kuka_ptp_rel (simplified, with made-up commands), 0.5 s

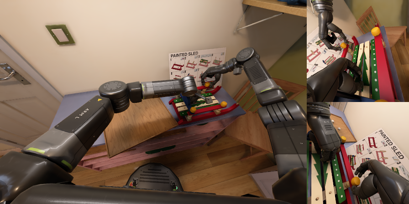R joints 71 36 -44 48 86 -82 -58, 618 -321 140, 0 0 -100, 50 87 -1, 32, tips 15 23 124, 24 70 125, 6 71 125, -10 40 66, -21 39 60. L joints 79 -8 -90 66 54 -56 40, 499 -212 80, 1 0 -100, -73 68 -1, 17, tips 15 -31 125, 24 -63 126, 6 -63 126, -10 -40 66, -21 -39 60. Torso joints 294. Base. Head 3 49. Camera 88 2 579, 63 4 -78, 5 -100 0

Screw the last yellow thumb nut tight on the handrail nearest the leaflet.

R: PTP_REL {A1 -0.03, A2 -0.01, A3 0.00, A4 0.02, A5 -0.05, A6 0.03, A7 0.00}
R: GRIP(32.5)
L: PTP_REL {A1 0.03, A2 0.15, A3 -0.01, A4 0.23, A5 -0.04, A6 -0.01, A7 0.11}
L: GRIP(27.6)
L: SET_thumb({thumb_x -0.1, thumb_y 0.0, thumb_z -1.0})
L: SET_index({index_x 0.5, index_y 0.2, index_z -1.0})
L: SET_middle({middle_x 0.0, middle_y 0.7, middle_z -1.1})
